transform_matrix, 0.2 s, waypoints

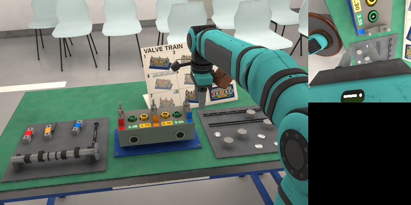R 563 94 975, 0 1 -100, 99 11 0, 48. Camera -269 224 1500, 85 3 -53, 0 -100 -5
matrix: -0.105 0.994 -0.002 0.563 0.994 0.105 0.010 0.094 0.011 -0.001 -1.000 0.975; gripper: 0.048

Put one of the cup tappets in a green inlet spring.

matrix: -0.104 0.995 0.000 0.552 0.995 0.104 -0.001 0.024 -0.001 0.000 -1.000 0.940
